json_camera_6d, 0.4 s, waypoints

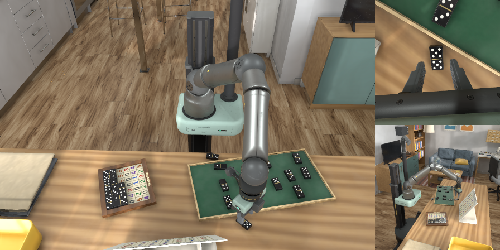R 191 296 956, 2 75 67, 72 -47 51, 41. Base. Camera 912, -3 -75 -66
{"arm": {"position": [0.191, 0.296, 0.956], "rotation": [-0.695, -0.468, 0.546, 0.718, -0.474, 0.509], "gripper": 0.041}, "base": [0.000, 0.000, 0.000]}

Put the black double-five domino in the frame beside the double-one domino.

{"arm": {"position": [0.191, 0.321, 0.978], "rotation": [-0.689, -0.470, 0.553, 0.725, -0.470, 0.504], "gripper": 0.041}, "base": [0.000, 0.000, 0.000]}
